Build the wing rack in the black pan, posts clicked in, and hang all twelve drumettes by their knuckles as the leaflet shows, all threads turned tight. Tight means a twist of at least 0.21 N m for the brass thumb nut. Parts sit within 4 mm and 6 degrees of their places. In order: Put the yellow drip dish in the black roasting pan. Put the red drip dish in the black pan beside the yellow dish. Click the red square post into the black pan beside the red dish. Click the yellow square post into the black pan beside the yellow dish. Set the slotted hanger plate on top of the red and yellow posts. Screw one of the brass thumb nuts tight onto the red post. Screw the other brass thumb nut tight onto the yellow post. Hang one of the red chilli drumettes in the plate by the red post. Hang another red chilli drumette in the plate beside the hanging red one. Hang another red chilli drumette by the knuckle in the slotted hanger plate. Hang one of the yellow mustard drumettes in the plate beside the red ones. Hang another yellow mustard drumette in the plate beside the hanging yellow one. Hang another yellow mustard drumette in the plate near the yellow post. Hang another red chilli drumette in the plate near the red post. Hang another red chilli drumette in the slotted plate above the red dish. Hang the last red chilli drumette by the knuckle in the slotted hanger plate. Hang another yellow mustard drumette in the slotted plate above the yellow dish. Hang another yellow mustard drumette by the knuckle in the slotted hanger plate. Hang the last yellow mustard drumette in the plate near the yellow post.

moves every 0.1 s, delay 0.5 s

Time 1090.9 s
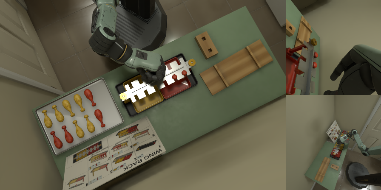C583 R508742293523584450596473500015t520533649i521580650m508553587r487548579e462752385

R459510479509529486500
R460514478508530486500
R460517479508530487500
R460519479508530487500
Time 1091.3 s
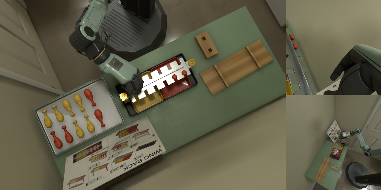C583 R487743285522586454578456456015t520533649i521580650m508553589r487548579e456754391

R460521479508530486500
R459523479508529487500
R457524480508529487500
R456525480508530487500
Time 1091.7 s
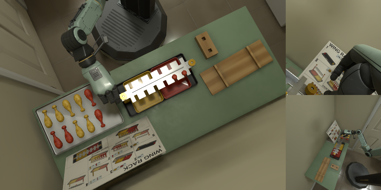C583 R469748275522587456540451423015t520533649i521580650m508553589r487548579e453755395

R455527480508530487500
R454528481508530487500
R453529481508530487500
R452530481508530487500
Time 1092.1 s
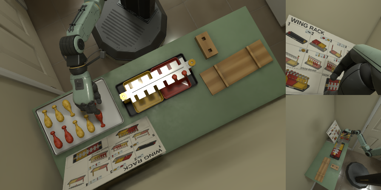C583 R451757266523588458492459409015t520533649i521580650m508553589r487548579e452755395

R453529483508528488500
R457527485508526489500
R467521489506520492500
R479514492504513495500
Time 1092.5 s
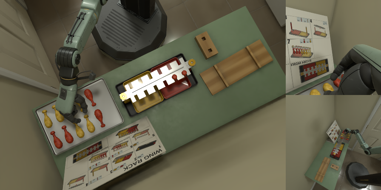C583 R431769258524588459446477419015t520533649i521580650m508553589r487548579e450753389

R490507496502507498500
R497502499
hold
hold
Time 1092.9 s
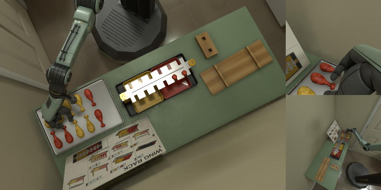C583 R411781251525588459416499446015t520533649i521580650m508553589r487548579e445747377

R498511496500499501500
R495521493
R495524494500499500500
R497521496
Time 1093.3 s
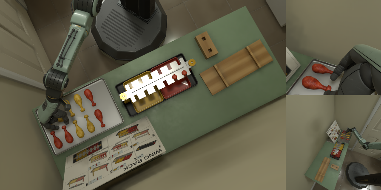C583 R407784249524588459411503454015t520533649i521580650m508553589r487548579e443744372

R499513499
hold
hold
hold
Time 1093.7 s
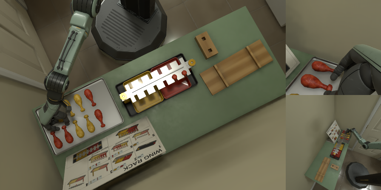C583 R406790247524588460412502453015t520533649i521580650m508553589r487548579e442743371

Rt500501500i500497500
Rt500505500i500494500
hold
Rt500504500i501494500
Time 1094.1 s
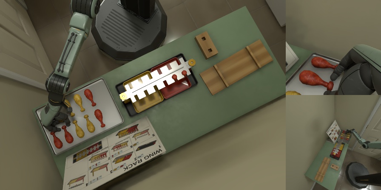C583 R405794247524588460412502452015t520533649i521580650m508553589r487548579e442743370

Rt500504500i501494500
Rt500503499i501495499
Rt500510497i501490496m500500497r500501497
Rt501516495i502485494m500500496r500500496
Rt501517495i502485495
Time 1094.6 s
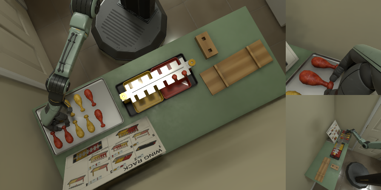C583 R405794247524588460412502452008t520537649i521575650m508553589r487548579e442743370

R500498500t502517495i503484495m500500496r500500497
R500489500t502517495m500500496r500500497
R500479500i503483494m500500496r500500497
R500476500t502517495m500500496r500501497
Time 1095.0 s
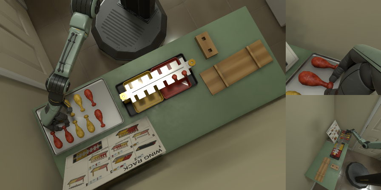C583 R405794247524588460412502452006t519538648i521572650m508553588r487549578e442743370

R500478500t503518495m500500496r500501497
R500487500r500501497
Ri503482494m500500497r500501497
R500500500
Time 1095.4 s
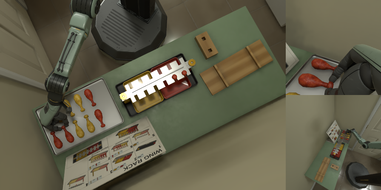C583 R405791247524588460412502452005t519539648i522572650m508553582r487549573e442743370

hold
Rt503517494m500501499r500502499
hold
R504496501500497501500
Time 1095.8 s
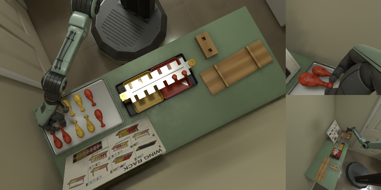C583 R405784247524588460412502452004t520539648i522572650m508553578r487550570e442742370

R511488504498492504500
R521478507495486508500
R531469509493480512500
R538464510492475514500
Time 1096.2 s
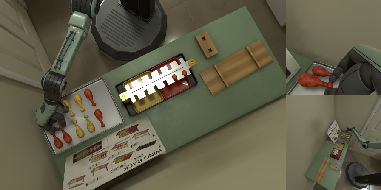C583 R405784247524588460412502452005t520539648i522572650m508554576r487551568e442742370

R542464511492472514500
R544466510491472515500
R545468509490471515500
R547472508491471515500
